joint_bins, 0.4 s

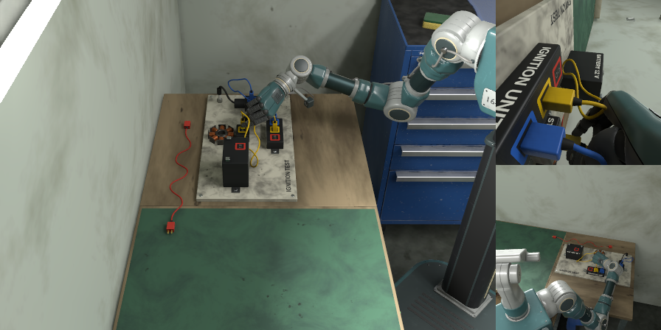R joints -14 24 61 94 80 -63 -118, 366 -606 69, 62 -55 -56, 72 68 13, 5, tips 12 32 124, 15 60 126, 7 45 62, -10 43 55, -22 42 50. Torso joints 739. Base. Camera 1327 432 1096, -52 -56 -65, -73 69 -1

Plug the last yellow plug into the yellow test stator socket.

132 127 131 116 140 126 119 0 129 136 124 130 120 123 128 128 128 128 128 128 128 128 128 128 128 128 128
